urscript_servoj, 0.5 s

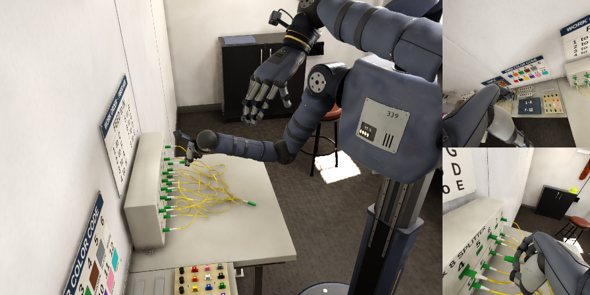R joints 7 19 22 100 -28 -96 100, 425 -585 1048, 35 -26 -90, -53 -85 4, 0, tips 16 36 106, 19 56 109, 6 45 63, -10 43 56, -22 42 51. L joints 128 5 -83 94 92 -97 88, 433 -86 1471, 0 0 -100, -100 0 0, 96, tips 15 12 123, 21 -106 124, 4 -106 125, -13 -107 122, -28 -104 102. Torso joints 912. Base. Camera 863 419 1787, -44 -73 -53, -84 54 -5
servoj([0.1185, 0.3387, 0.3793, 1.7514, -0.4875, -1.6755, 1.7470]) # right
rq_move(255) # right
set_thumb([0.016, 0.036, 0.106]) # right
set_index([0.019, 0.056, 0.109]) # right
set_middle([0.006, 0.045, 0.063]) # right
set_ring([-0.010, 0.043, 0.056]) # right
set_little([-0.022, 0.042, 0.051]) # right
servoj([2.2412, 0.0959, -1.4534, 1.6336, 1.6035, -1.6886, 1.5419]) # left
rq_move(0) # left
set_thumb([0.015, 0.012, 0.123]) # left
set_index([0.021, -0.106, 0.124]) # left
set_middle([0.004, -0.106, 0.125]) # left
set_ring([-0.013, -0.107, 0.122]) # left
set_little([-0.028, -0.104, 0.102]) # left
set_torso([0.912])
set_base([0.000, 0.000, 0.0000])

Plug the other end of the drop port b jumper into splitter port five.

servoj([0.1726, 0.3549, 0.3717, 1.6177, -0.4876, -1.5952, 1.7748]) # right
rq_move(253) # right
set_thumb([0.020, 0.054, 0.094]) # right
set_index([0.022, 0.036, 0.095]) # right
set_ring([-0.011, 0.043, 0.056]) # right
set_little([-0.021, 0.041, 0.052]) # right
set_base([0.000, 0.000, 0.0003])
